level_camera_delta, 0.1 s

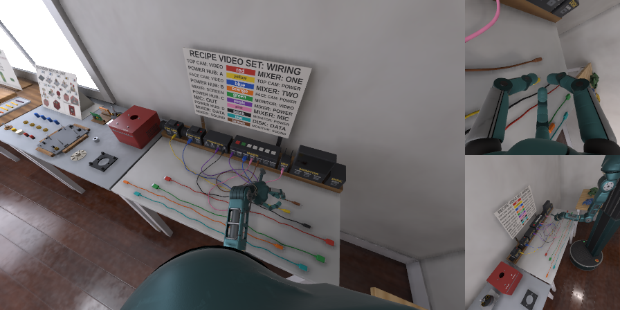R 207 715 350, 85 52 0, 26 -42 -87, 20, tips 0 -19 153, 15 9 152, -16 9 152. Base. Head -18 50. Camera 794, 0 76 65, 100 0 0

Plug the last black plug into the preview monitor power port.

R525512471500518499499i500500500m500500500
